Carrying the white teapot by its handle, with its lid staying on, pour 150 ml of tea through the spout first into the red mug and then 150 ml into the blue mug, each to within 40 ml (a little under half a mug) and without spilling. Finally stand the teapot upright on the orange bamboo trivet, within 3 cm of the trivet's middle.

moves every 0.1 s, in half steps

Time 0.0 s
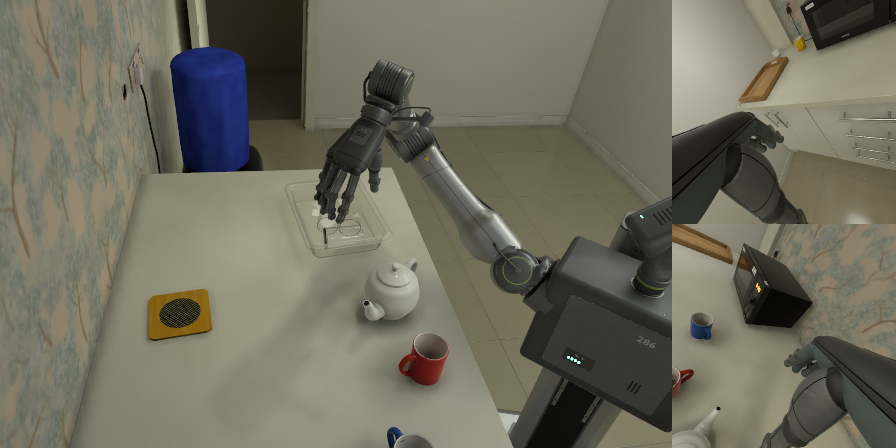C538 R520656473500600500441500420114t518487647i525624648m505625649r485625645l467623622e556659552 L705694315500600500559500581114t518513647i525376648m505376649r485375645l467377622e798638375

R503498501 L503498501
hold
Ri501500500r500488501l500497501
R504498503i502500500m502500500r500451492l502474508
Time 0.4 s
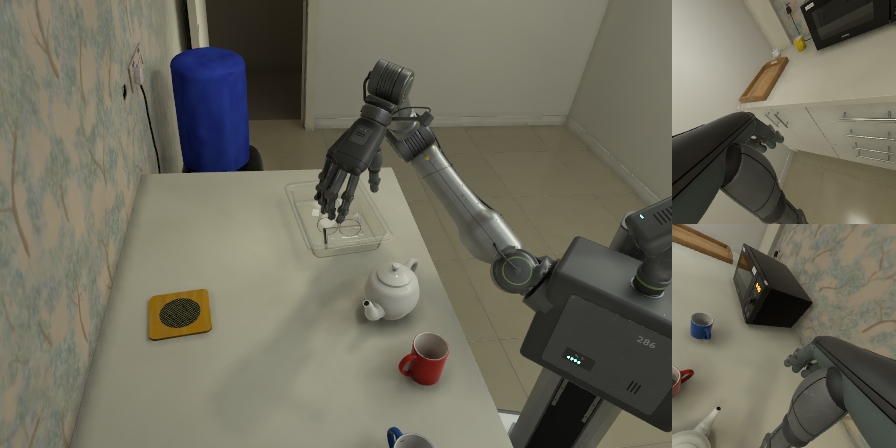C538 R520656473500600500441500420114t518487647i526624648m505625649r485618645l467620624e557659552 L705694315500600500559500581114t518513647i525376648m505376649r485375645l467377622e798638375

Ri503500500r502430465l507437495
Rm502500500r503439437l509428462
Rr503471444l505454445
Rm501500500l502486455
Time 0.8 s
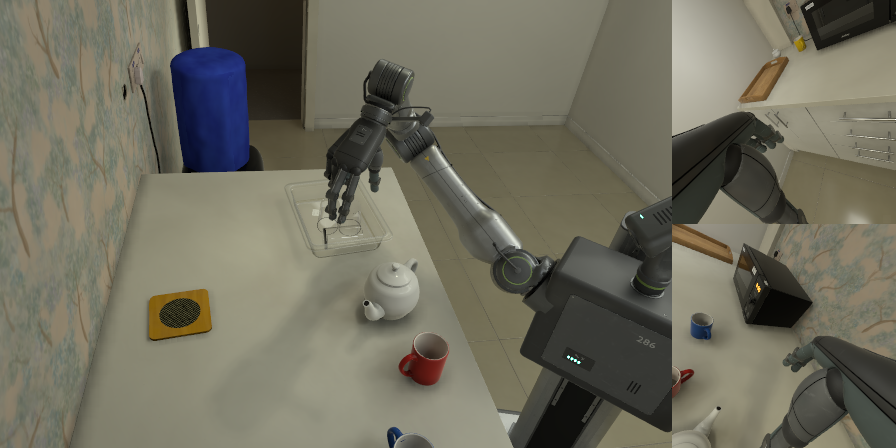C538 R520656473500600500441500420114t518487647i528624648m507625649r488547584l474546583e556659552 L705694315500600500559500581114t518513647i525376648m505376649r485375645l467377622e798638375

Rl500500480
Rr500500498l501500494
R503496501r500500499
R503490501r500500499l501501499e500492500 L503492501e500492500
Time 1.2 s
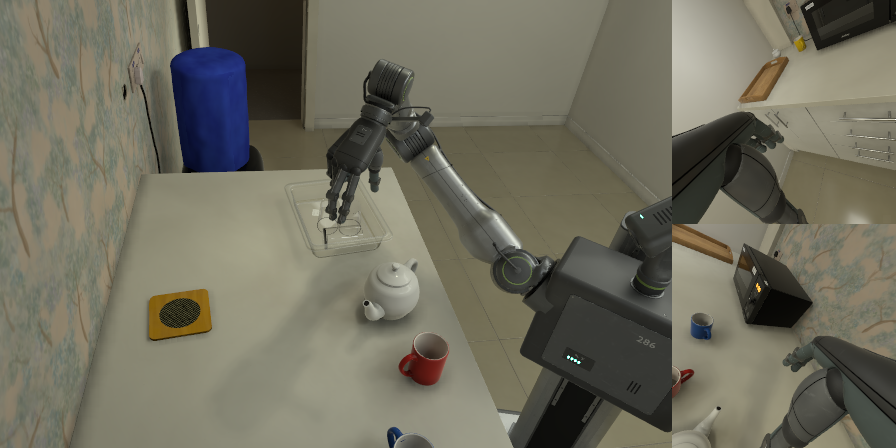C538 R520656473500600500441500419114t518487647i528624648m508625649r488548579l475546572e557659552 L705694315500600500559500581114t518513647i525376648m505376649r485375645l467377622e798638375

R503482501e499484498 L503482501e500482500
R503470501l500500499e496474500 L504470503e500470500
R503460501e497464499 L504460503e500460500
R503450501e500450500 L504450503e500450500
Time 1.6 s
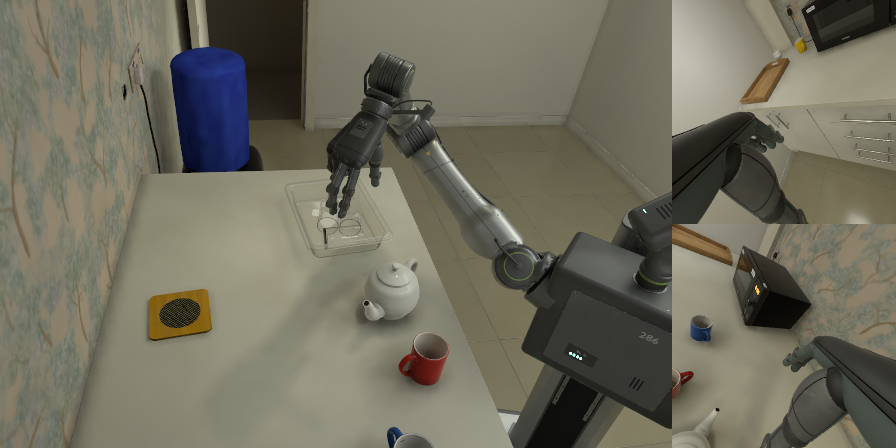C538 R520651473500600500441500419114t518487647i528624648m508625649r488547579l474546571e557656552 L705689315500600500559500581114t518513647i525376648m505376649r485375645l467377622e798634375

R504440503e507436501 L503440501e496442502
R504430503e521420503 L503432501e495434507
R504430503e521420503 L503432501e495434507
R503434501e514428502 L503436501e496436505
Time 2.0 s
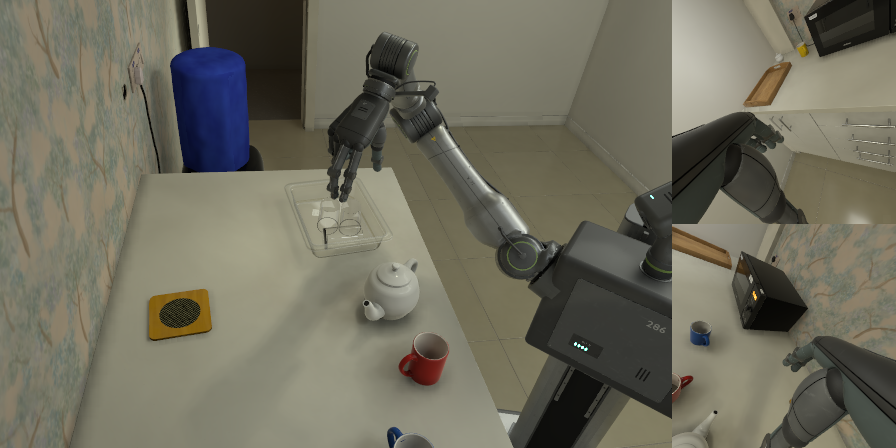C538 R520641473500600500441500420114t518487647i528624648m508625649r488547579l474546571e559645552 L705679315500600500559500581114t518513647i525376648m505376649r485375645l467377622e797625376

R503436501e509432500 L503438501e497438504
R503438501e504436500 L503438501e498440501
R503440501e500442500 L503442501e500442500
R503440501e500442500 L503440501e500442500
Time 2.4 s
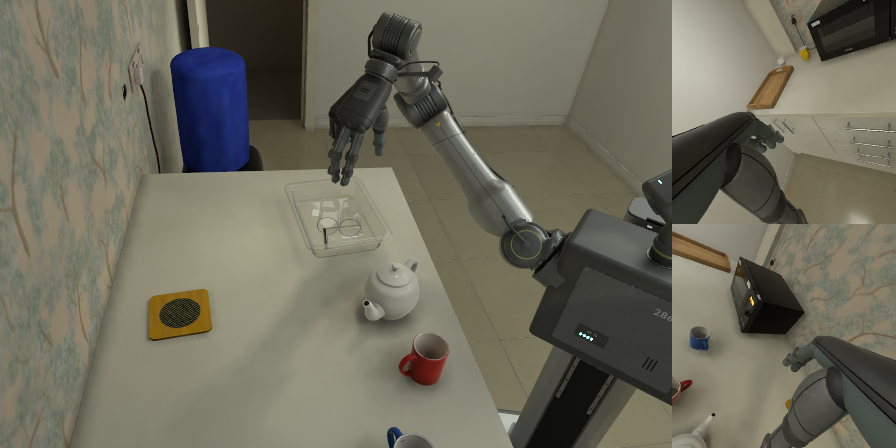C538 R520632473500600500441500420114t518487647i528624648m508625649r488547579l474546571e560634552 L705670315500600500559500581114t518513647i525376648m505376649r485375645l467377622e797616376

R503442501e496446500 L503444501e499442498
R503440501e500442500 L503440501e498440501
R503440501e497444499 L504442503e500440500
R504438503e500440500 L502440504e498440501
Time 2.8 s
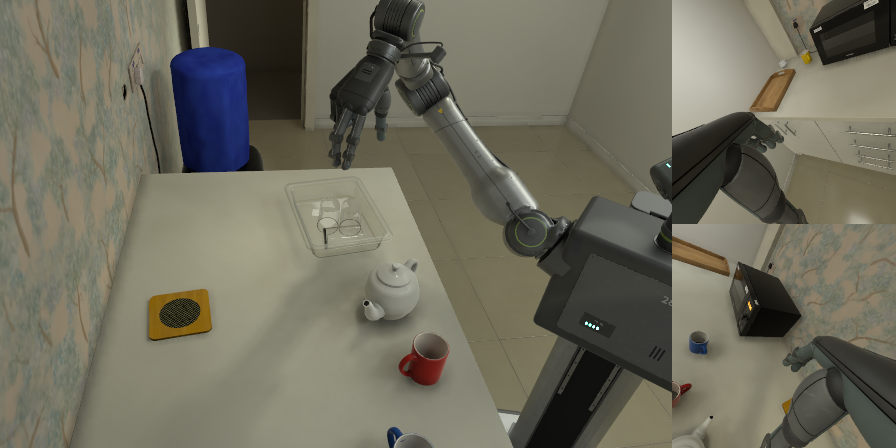C538 R520623473500600500441500420114t518487647i528624648m508625649r488547579l474546571e560626552 L705661315500600500559500581114t518513647i525376648m505376649r485375645l467377622e797607376

R504440503e498442501 L504440503e500440500
R504442503e497444499 L503442501e499440498
R503440501e502440499 L503440501e498440501
R503440501e500440500 L503442501e497440499
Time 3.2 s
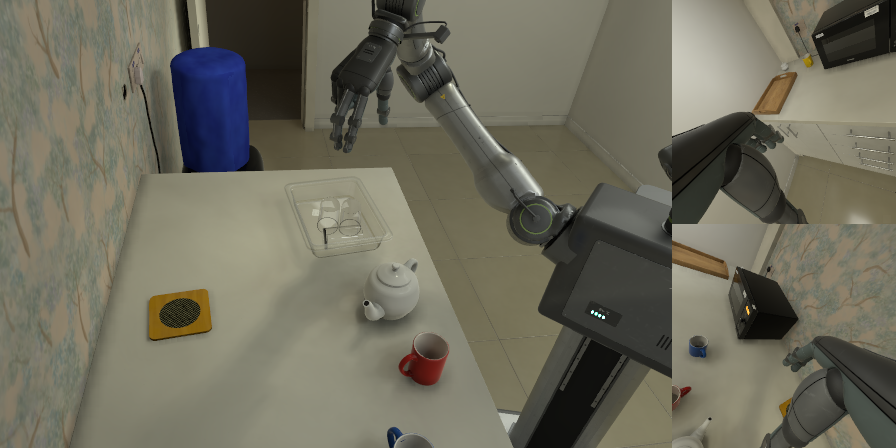C538 R520614473500600500441500419114t518487647i528624648m508625649r488547579l474546571e560617552 L705652315500600500559500581114t518513647i525376648m505376649r485375645l467377622e797598376

R503438501e503438501 L503438501e498438501
R504440503e497444499 L503442501e499440498
R504438503e500442500 L504440503e500440500
R504438503e500440500 L504440503e500440500
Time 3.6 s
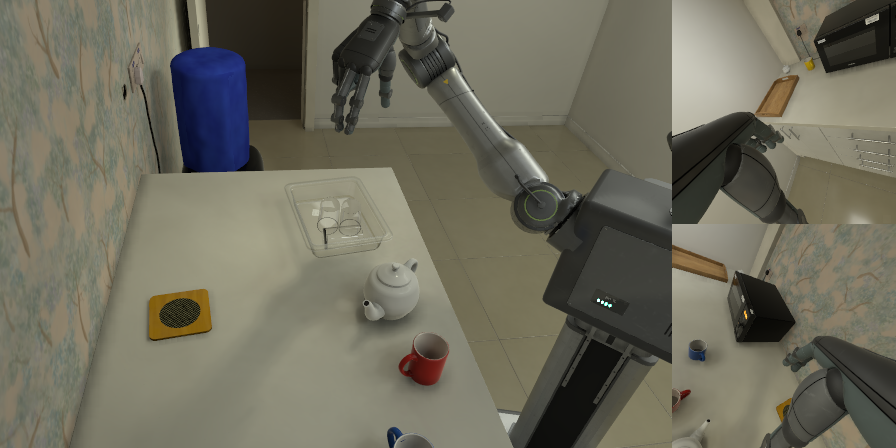C538 R520605473500600500441500419114t518487647i528624648m508625649r488547579l474546571e560608552 L705643315500600500559500581114t518513647i525376648m505376649r485375645l467377622e797589376

R503438501e500438500 L504440503e500440500
R503436501e502436499 L503438501e498438501
R503438501e497442499 L503440501e497438499
R504436503e502438499 L503436501e498436501
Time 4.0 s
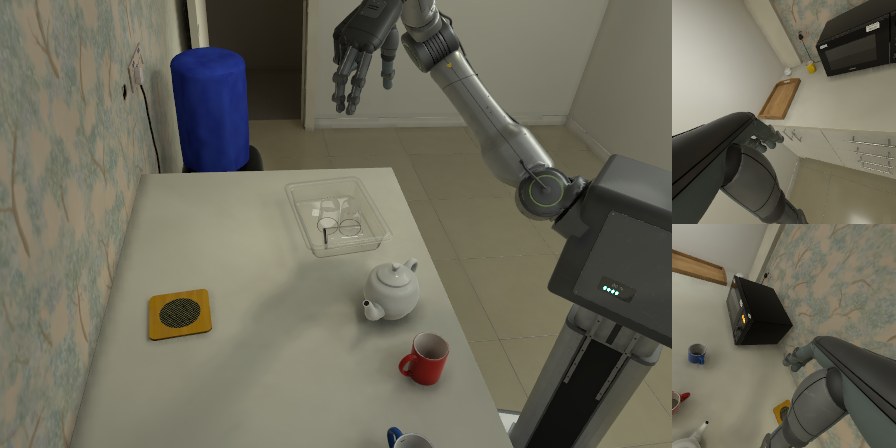C538 R520595473500600500441500420114t518487647i528624648m508625649r488547579l474546571e560598552 L705634315500600500559500581114t518513647i525376648m505376649r485375645l467377622e797580376

R504438503e500440500 L503438501e498438501
R504440503e500440500 L503438501e498440501
R504442503e497444499 L504442503e500442500
R503442501e497444499 L504442503e499442498
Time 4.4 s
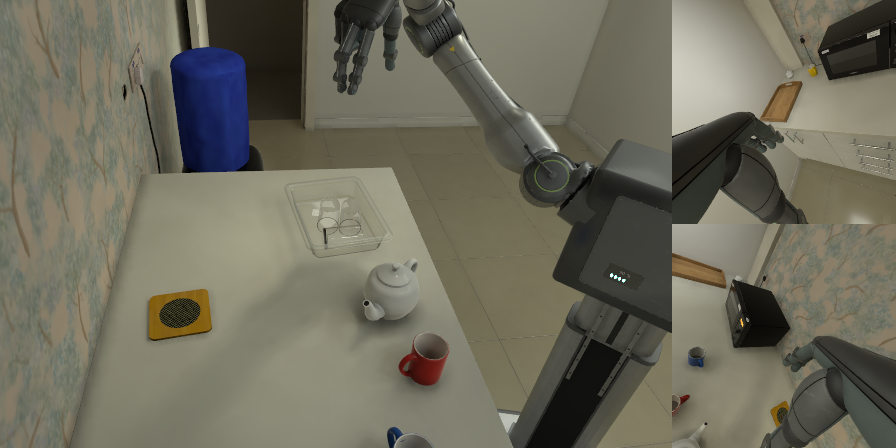C538 R520586473500600500441500420114t518487647i528624648m508625649r488547579l474546571e560589552 L705624315500600500559500581114t518513647i525376648m505376649r485375645l467377622e797570376

R503444501e490450498 L504446503e501444497
R503450501e476464497 L503452501e503446492
R504460503e476474497 L503462501e503456492
R504472503e483482497 L503472501e502468495
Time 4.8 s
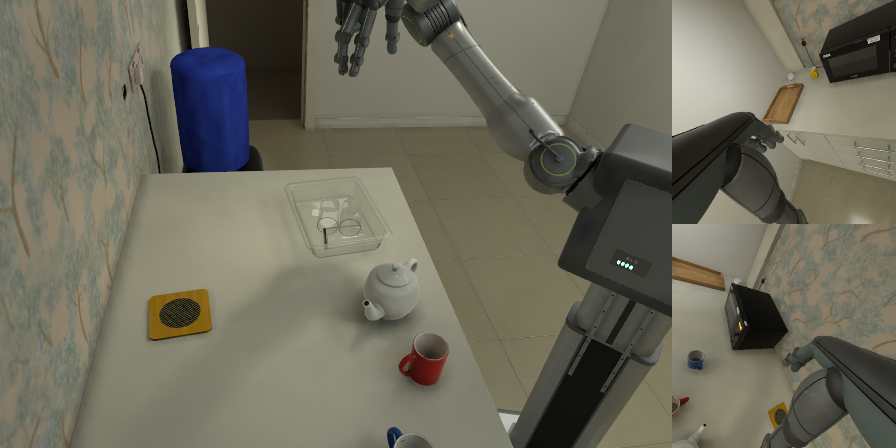C538 R520579473500600500441500420114t518487647i528624648m508625649r488547579l474546571e557583552 L705617315500600500559500581114t518513647i525376648m505376649r485375645l467377622e798562375

hold
hold
hold
hold
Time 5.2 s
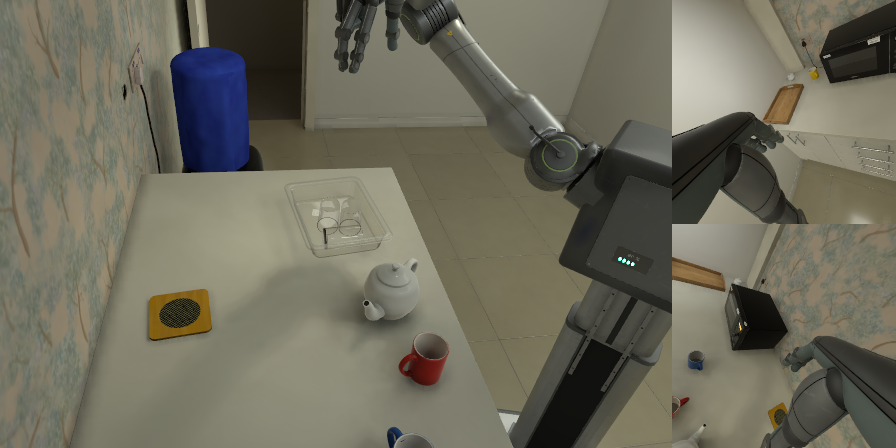C538 R520578473500600500441500419114t518487647i528624648m508625649r488547579l474546571e556582552 L705616315500600500559500581114t518513647i525376648m505376649r485375645l467377622e798560375

hold
hold
hold
R492520493502498495500t500503501i500494501m500497500
R482542482505498488500t500506501i500491501m500493500
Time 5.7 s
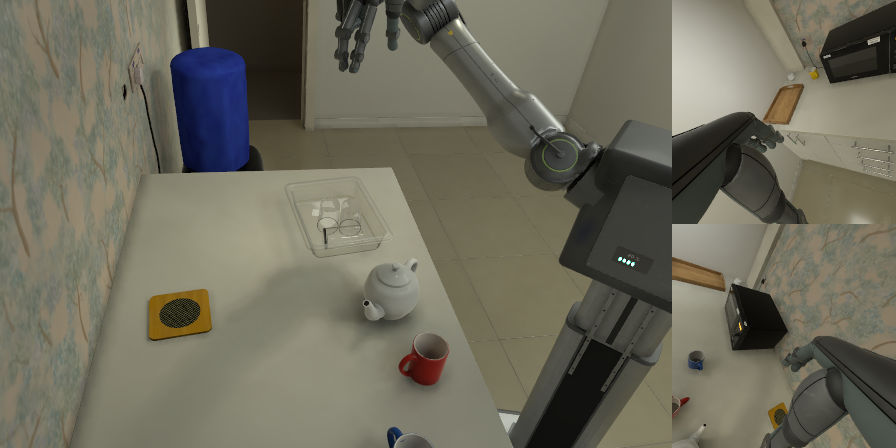C538 R520578473501600500441500419114t518487647i528623649m508624649r488547579l474546571e556582552 L705616315500600500559500581114t518513647i525376648m505376649r485375645l467377622e798560375

R468574473509496482500t500509501i500489500m500490500
R460598466512496476500t500511500i500490500m500489500
R458614465513496473500t500511500i500490500m500489500
R460622469512496471500t500511500i500490500m500489500
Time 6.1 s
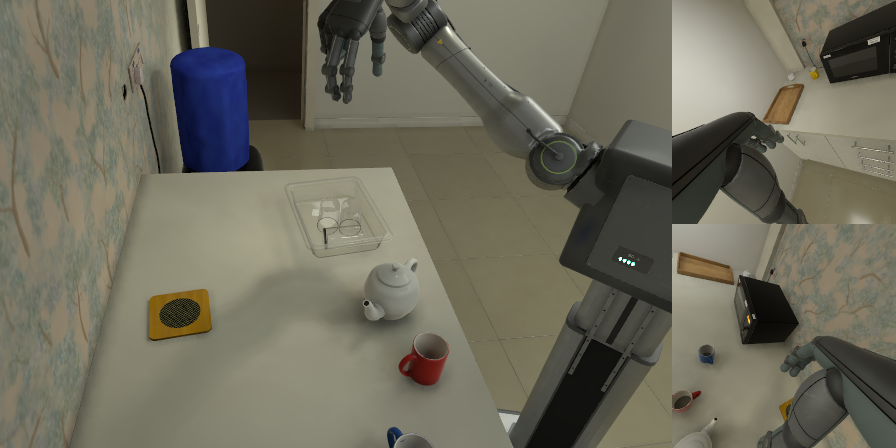C538 R515591468512599506443512419092t518500648i528608649m507611649r488547579l474546571e549587548 L705616315500600500559500581114t518513647i525376648m505376649r485375645l467377622e798560375

R467616474511496474500t500511500i500489500m500489500e448556473
R474608480511496477500t500510500i500496500m500495500e469536482
R481604485511498477500t500504500i500496500m500495500
R485610488510498475500t500503500m500496500e477532489
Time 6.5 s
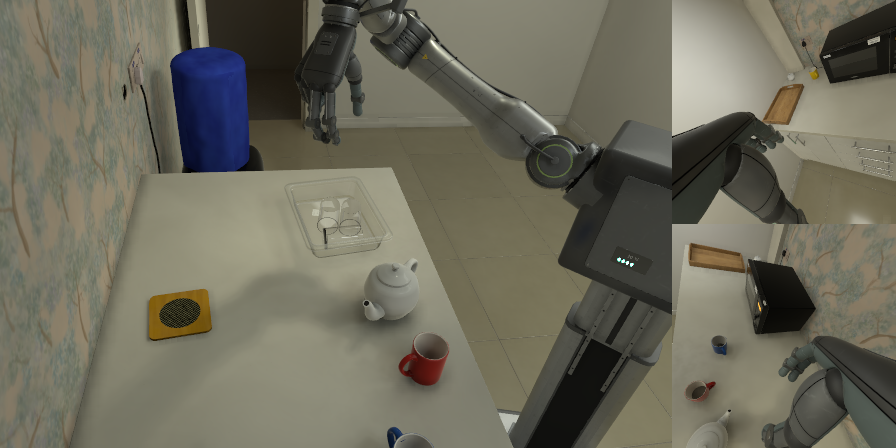C538 R509609464526596512447525419071t518512648i528600649m507602649r488547579l474546571e542594544 L704616315500600500559500581114t518513647i525376648m505376649r485375645l467377622e798560375

R488620490511498472500t500505500i500496500r500500499e468556490
R487630493511498472500t500499500i500499500m500499500r500501500e461570486
R491636496510500470500t500501500m500499500
R494638501510500470500
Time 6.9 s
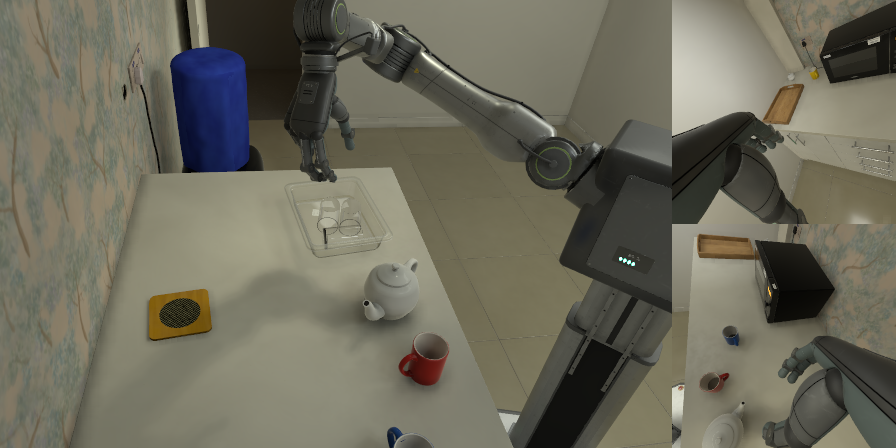C538 R508628463540590518453537420067t518513648i528597649m507598649r488548579l474546571e537603542 L705616315500600500559500581114t518513647i525376648m505376649r485375645l467377622e798560375

R500632504510500470500
R506618508509500473500
R509596509507500478500
R510560506
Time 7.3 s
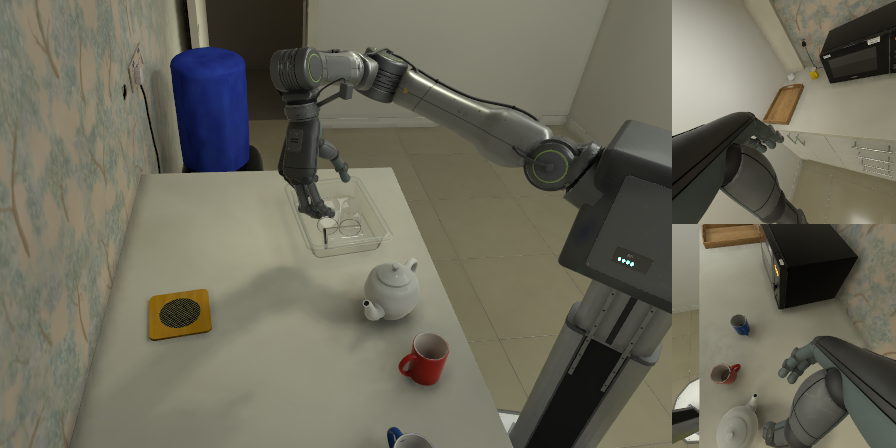C538 R508648464554581522460548422066t518514648i528597649m507598649r488548579l474546571e532616541 L705616316500600500559500581114t518513647i525376648m505376649r485375645l467377622e798560375

hold
hold
R505500502
hold
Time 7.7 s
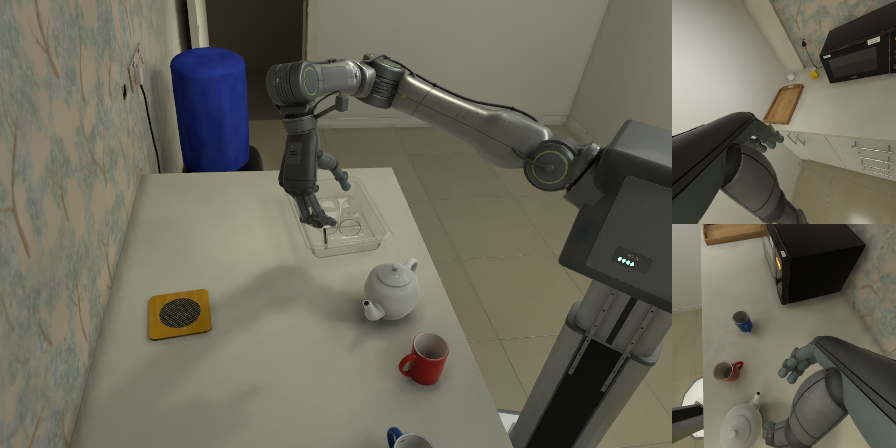C538 R509651464556580523461549422066t518514648i528597649m507598649r488548579l474546571e532618541 L705616315500600500559500581114t518513647i525376648m505376649r485375645l467377622e798560375

hold
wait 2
R506496504
hold
hold
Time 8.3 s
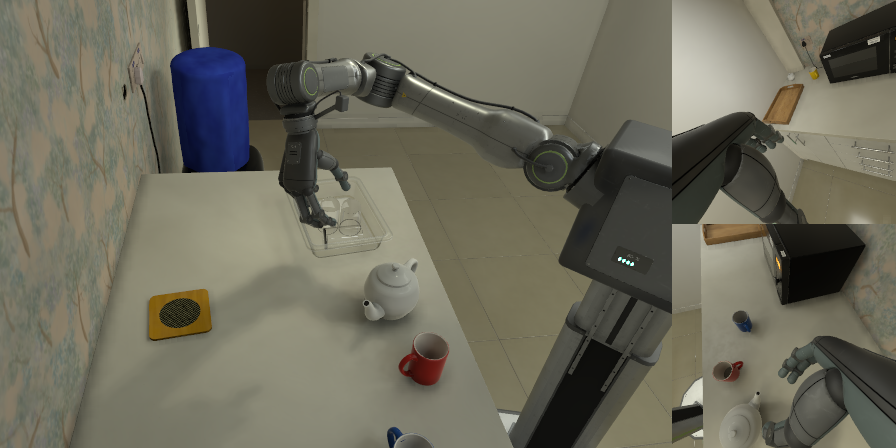C538 R509651464556580523461549422066t518514648i528597649m507598649r488548579l474546571e532617541 L705616315500600500559500581114t518513647i525376648m505376649r485375645l467377622e798560375

R508496503
hold
hold
hold
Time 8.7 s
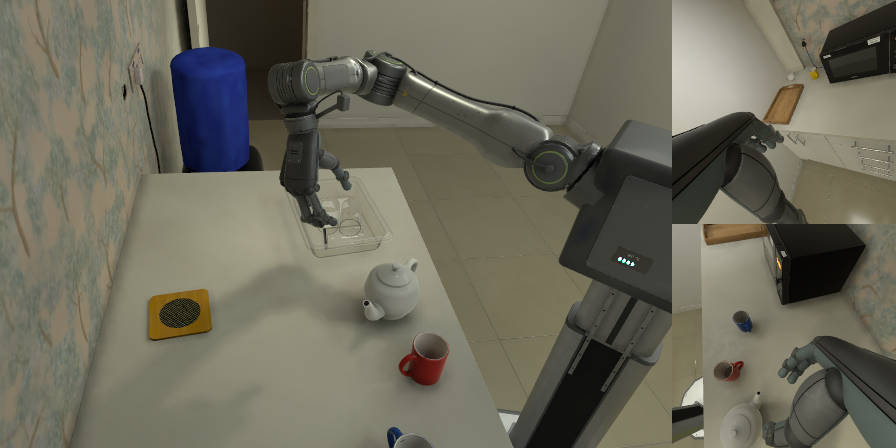C538 R509651464556580523461549422066t518514648i528597649m507598649r488548579l474546571e533617542 L705616315500600500559500581114t518513647i525376648m505376649r485375645l467377622e798560375

R506504508498494496500i500499500m500499500
R509514513495488494500t500504500i500496500m500496500
R514526522489478488500t500505500i500495500m500495500
R519538528485470483500i500495500m500495500
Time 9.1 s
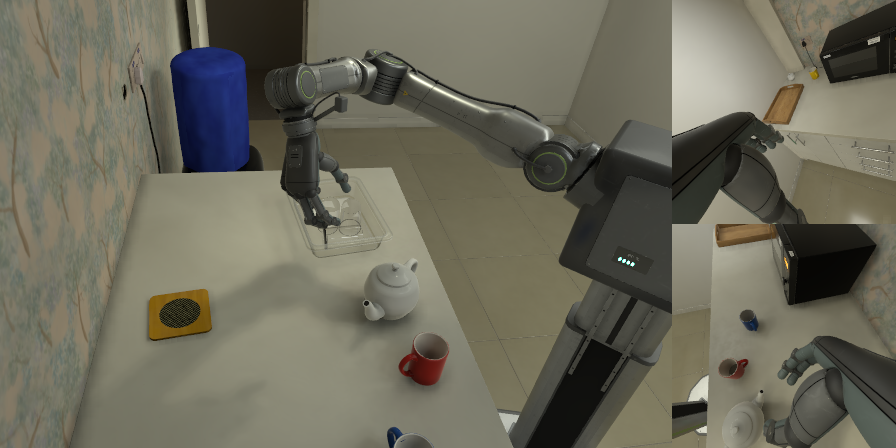C538 R510654466557578524468548418058t518517648i528593649m507594649r488548579l474546571e533616542 L705616315500600500559500581114t518513647i525376648m505376649r485375645l467377622e798560375

R523544536481464480500t500504500i500496500m500495500
R524548539478462480500t500501500i500499500m500499500
R526550543476462479500t500510499i500495499m500495499r500500498l501500499
R529550544472462481500t499500500i500499500m500499500r500499500l501500500
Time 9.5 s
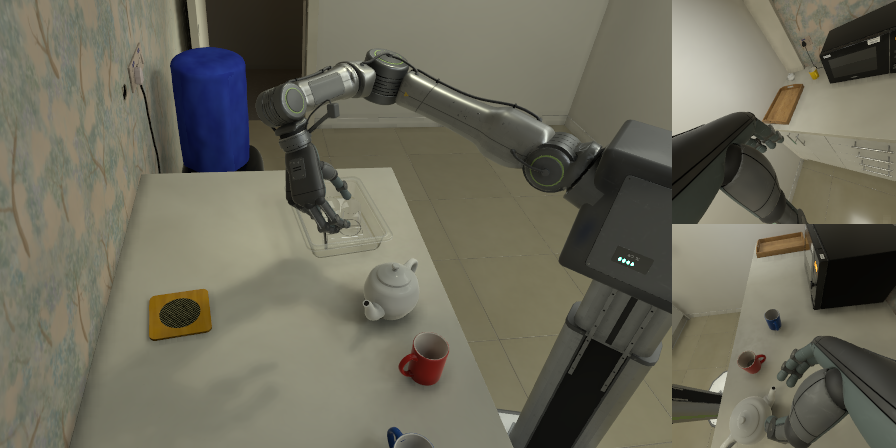C538 R513661472560575527491541409048t518523648i528589649m507589649r488548578l475546570e534617545 L705616315500600500559500581114t518513647i525376648m505376649r485375645l467377622e798560375

R530550545470462481500t500503500i500498500m500498500
R531550547469462482500t500498500i500501500m500501500r500500501
R533550548469464482500m500501500
R534550550467464483500t500499500
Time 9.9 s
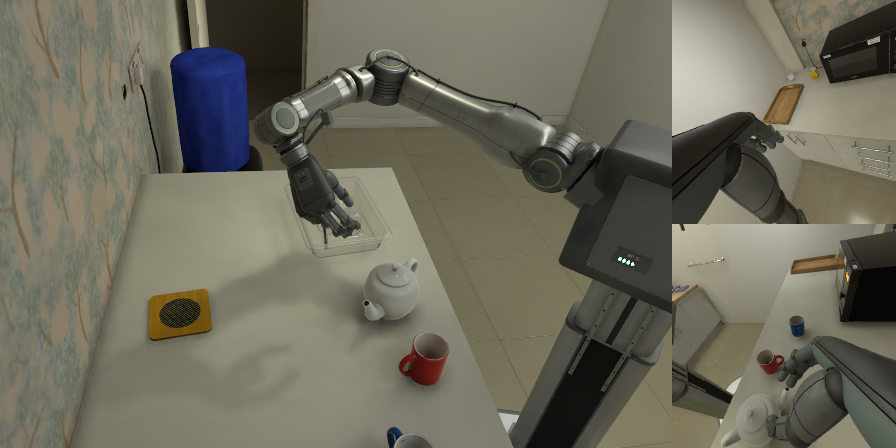C538 R518670479562573528513525404049t518522648i528589649m507590649r488548579l475546571e536618548 L705616315500600500559500581114t518513647i525376648m505376649r485375645l467377622e798560375

R536550553465466484500
R537550555466468486500
R540550556464468487500
R542550557462468488500
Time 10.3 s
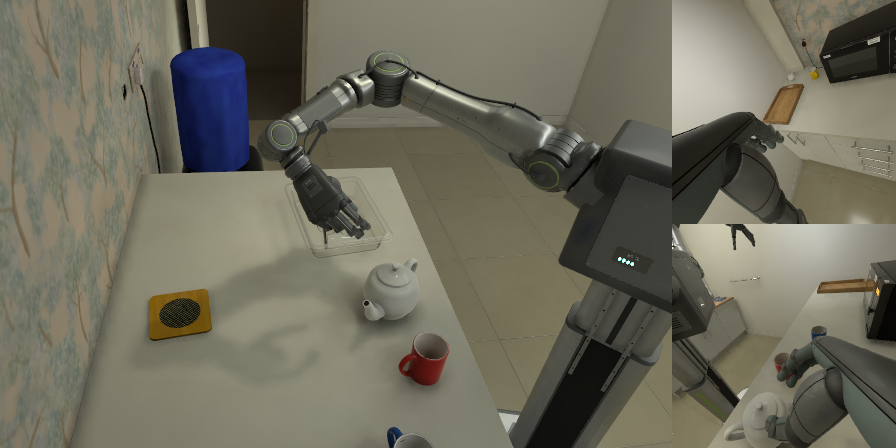C538 R523678487563573525532505405050t518522648i528589649m507590649r488548579l475546571e538621551 L705616315500600500559500581114t518513647i525376648m505376649r485375645l467377622e798560375

R542550557461470489500
R543550559459472490500
R546548560458472492500
R548550559456474493500
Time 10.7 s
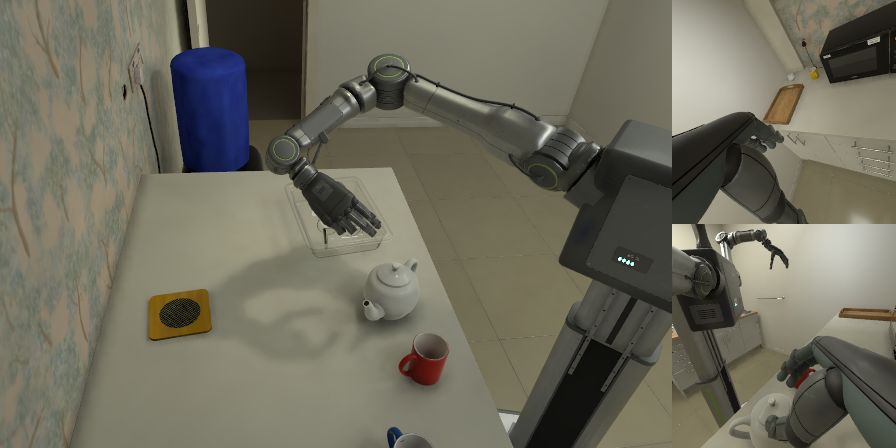C538 R529686495564575518546482413050t518522648i528589649m507590649r488548579l475546571e540624555 L705616316500600500559500581114t518513647i525376648m505376649r485375645l467377622e798560375

R550550558457474495500
R551552557455476496500
R554552553453478497500
R557554550454482499500
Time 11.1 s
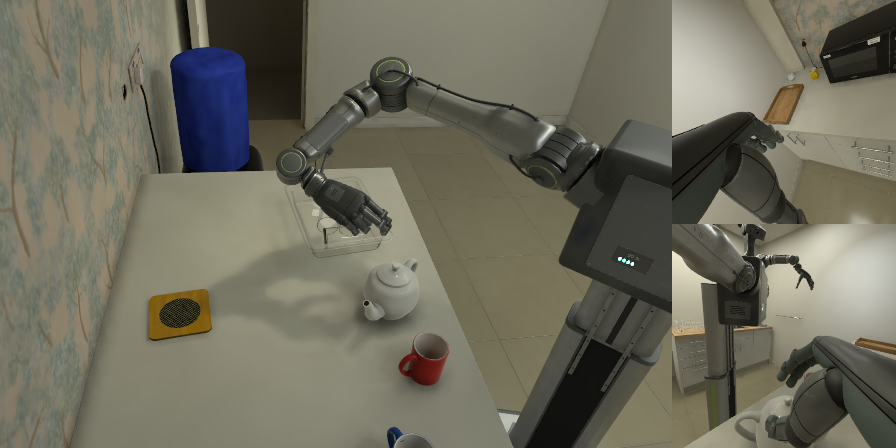C538 R536695503564577507555461426050t518522648i528589649m507590649r488548579l475546571e543628559 L705616315500600500559500581114t518513647i525376648m505376649r485375645l467377622e798560375

R558556544453484499500
R560556539452486502500
R563560531451490505500
R565562521450494508500
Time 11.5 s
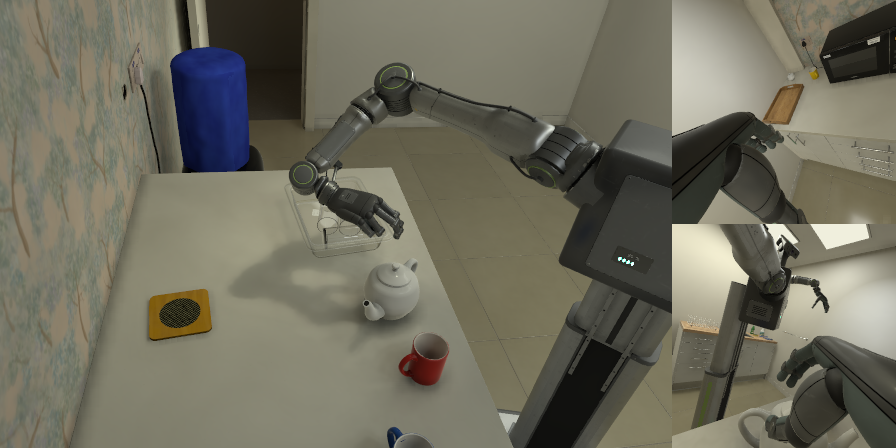C538 R545704508563577492560445442050t518522648i528589649m507590649r488548579l475546571e547633564 L705616316500600500559500581114t518513647i525376648m505376649r485375645l467377622e798560375

R564564512454498510500
R559560506458500510500
R548550502467502510500
R536536500475502508500
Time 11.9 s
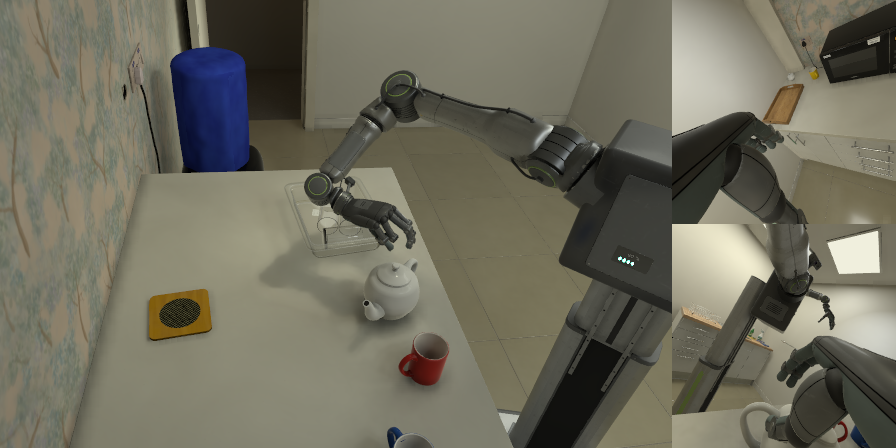C538 R554713508559577475563437456050t518522648i528589649m507590649r488548579l475546571e553640570 L705616316500600500559500581114t518513647i525376648m505376649r485375645l467377622e798560375

R521520498
hold
R506502499
hold
hold
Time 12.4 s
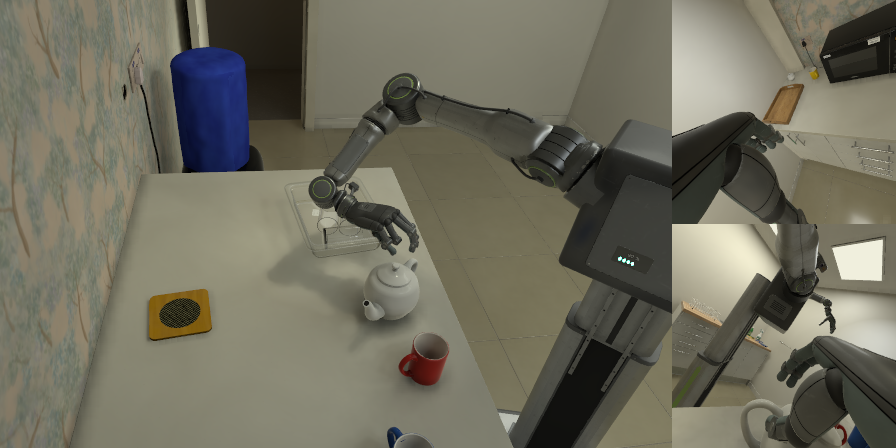C538 R555715508558576471564436458050t518522648i528589649m507590649r488548579l475546571e555642572 L705616315500600500559500581114t518513647i525376648m505376649r485375645l467377622e797560375

R511506499501502502500t500501500i500499500m500499500
R517512498502504504500t500505500m500498500r500500499
R524522494504506507500t500501500m500499500r500500499
R528526493505506509500t500503500i500497500m500496500r499500500
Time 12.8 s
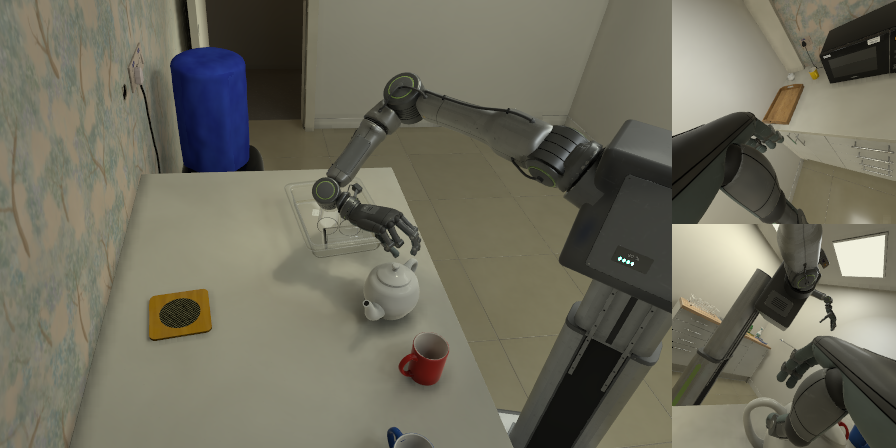C538 R557718507556578471565437456046t518524648i528589649m507588649r488548578l475546571e556642573 L705616316500600500559500581114t518513647i525376648m505376649r485375645l467377622e798560375

R531530491505506511500t500502500i500496500m500496500r500500501
R531530491505506509500t500504500i500499500m500498500r500501500
R527528491504506507500t501516497i499494499m500494498r500500497l500500498
R521522494503506505500t500501500i500498500m500498500r500500499l500501500
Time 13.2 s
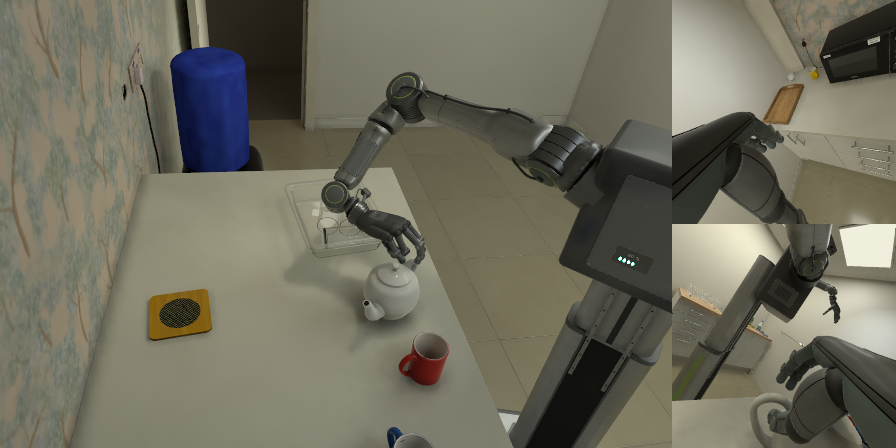C538 R561723506551581471566442453032t519533647i528584648m507583648r488548577l475546570e557642574 L705616315500600500559500581114t518513647i525376648m505376649r485375645l467377622e798560375

Rt500501500i500497500m500497500r500500501l500500501
R509506500t500504500i500498500m500498500r500500501l500500501
Rt501520495i499492498m500491497r500501497l500500497
Rt500500501i500499501m500499501r500500501l501500500
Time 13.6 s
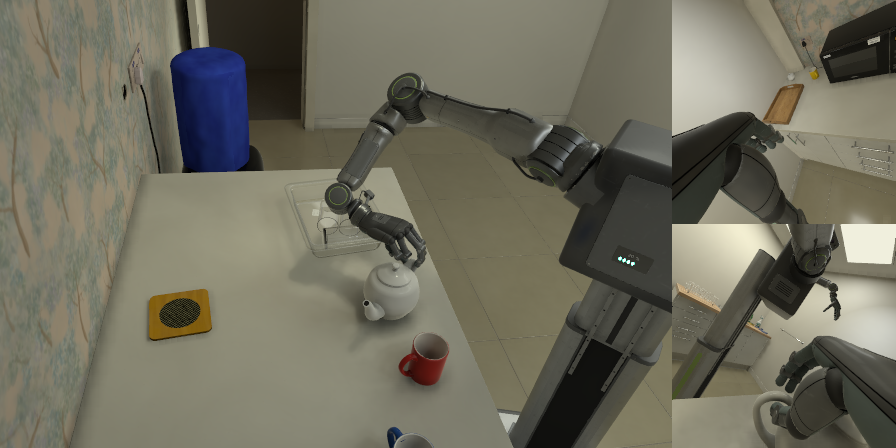C538 R562724505550582471566442451019t519541646i527578648m507577647r488548577l474547569e558643575 L705616315500600500559500581114t518513647i525376648m505376649r485375645l467377622e798560375

Rt499497501i501499501m500498501r500500501
Rt499491502i501500501m500499502l500500502
Ri501496500m500496501
Ri500495500m500496500
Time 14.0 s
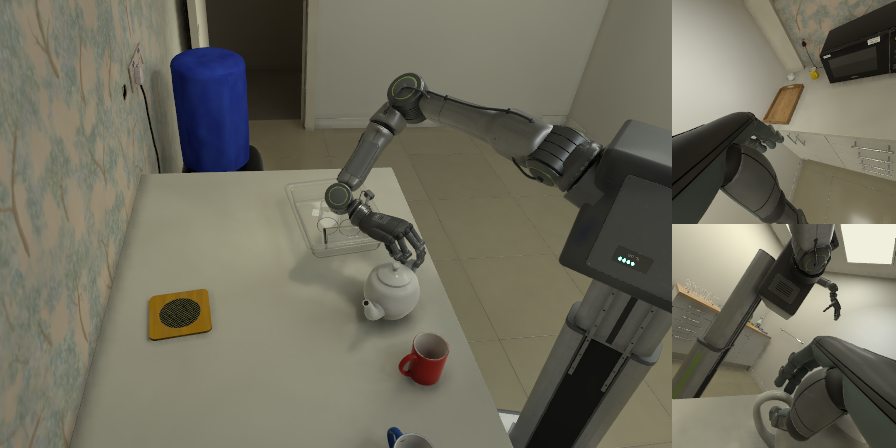C538 R562724505550582471566442451026t518533648i528577649m507576649r488548579l474547571e558643575 L705616315500600500559500581114t518513647i525376648m505376649r485375645l467377622e798560375

Ri500496500m500495500
Ri500495500m500495500
Ri500495500m500499500
Ri500495500m500501499
Ri500495500m500501499
